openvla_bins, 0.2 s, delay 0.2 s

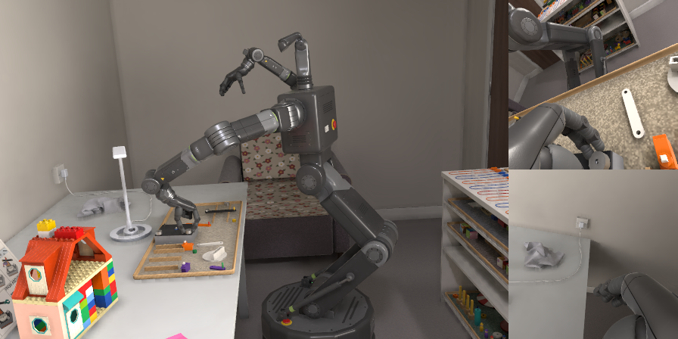R -108 -384 2458, -5 99 -16, -95 0 30, 96, tips 15 -12 123, 21 106 124, 4 106 125, -13 107 122, -28 104 102. L -244 219 1827, 7 97 24, -93 15 -33, 19, tips 14 -30 124, 24 -64 125, 6 -63 126, -10 -43 56, -22 -41 51. Base. Camera 696, -7 -97 -24

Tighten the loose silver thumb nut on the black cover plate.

128 128 128 128 128 128 255 128 128 128 128 128 128 128 128 128 128 128 128 128 128 128 128 128 128 124 70 113 70 128 131 128 128 125 128 128 125 128 128 128 128 128 128 128 128 128 128
